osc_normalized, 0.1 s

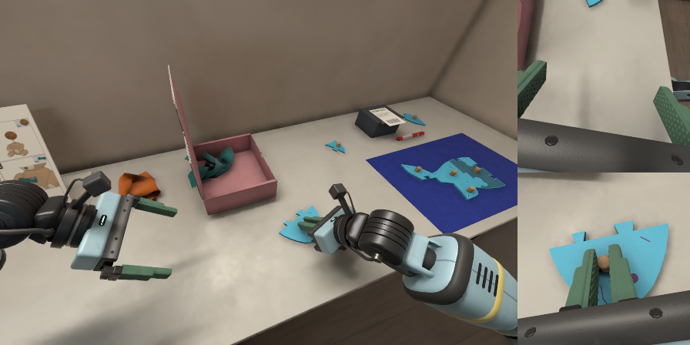R 490 -121 25, 54 46 -70, 65 -76 -1, 12. L 387 170 143, 15 -75 -64, -98 -18 -1, 110. Base. Head 0 46. Camera 203 0 509, 70 0 -72, 0 -100 0

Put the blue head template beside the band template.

[-0.008, -0.006, 0.052, 0.000, 0.000, 0.000, 1.00, 0.000, 0.000, 0.000, 0.000, 0.000, 0.000, -1.00, 0.000, 0.000, 0.000, 0.000, 0.000]
